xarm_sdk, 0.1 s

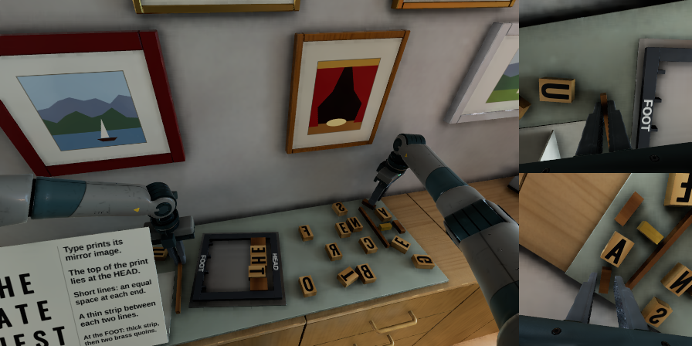R 731 -594 60, 10 6 -99, -46 89 0, 29. L 634 134 36, 0 0 -100, 0 -100 0, 8. Base. Camera 167 -20 718, 77 -16 -62, -20 -98 0
right.set_servo_cartesian([731.4, -594.1, 59.6, 179.8, 6.8, -152.8])
right.set_gripper_position(193)
left.set_servo_cartesian([634.3, 133.7, 36.4, 179.9, -0.1, -0.1])
left.set_gripper_position(56)
base.move(0.0, 0.0, 0.0)

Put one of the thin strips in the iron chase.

right.set_servo_cartesian([731.4, -593.9, 59.7, 179.8, 6.9, -152.8])
left.set_servo_cartesian([636.5, 114.4, 75.8, 179.7, -0.5, -1.1])
left.set_gripper_position(0)
